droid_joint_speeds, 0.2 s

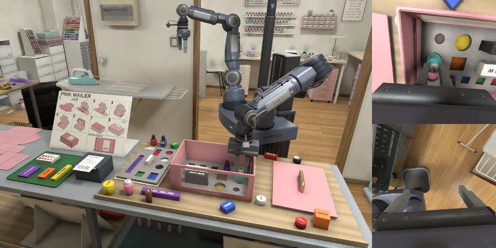R joints 26 -3 24 78 -19 104 -6, 345 -342 433, 0 0 -100, 0 -100 0, 110. L joints -91 -35 -116 102 -56 62 55, 341 499 90, 0 0 -100, 86 -50 0, 22. Torso joints 563. Base. Camera 788 1271 655, -25 -88 -40, -96 28 0

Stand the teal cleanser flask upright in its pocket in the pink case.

[0.00, 0.00, 0.00, 0.00, 0.00, 0.00, 0.00, 0.00, -0.01, -0.05, -0.04, 0.01, -0.05, -0.04, 0.02, 1.00, 0.000, 0.000, 0.000, 0.00]
